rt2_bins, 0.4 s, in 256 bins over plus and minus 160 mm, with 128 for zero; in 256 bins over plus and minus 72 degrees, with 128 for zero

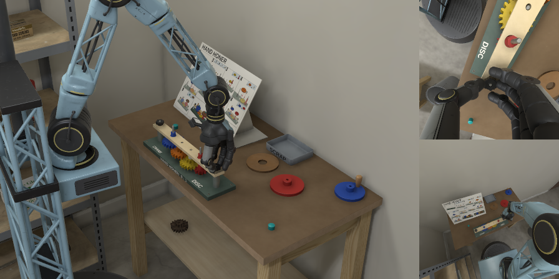R 496 -167 111, 0 0 -100, 87 49 0, 22, tips 0 -21 174, 30 8 173, 0 24 178, -30 9 173. Base. Camera -332 -1745 1321, 39 76 -53, 89 -46 0

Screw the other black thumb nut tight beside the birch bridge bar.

0 128 129 128 128 128 66 243 128 125 129 128 129 129 128 128 128 128 129 129 128 128 128
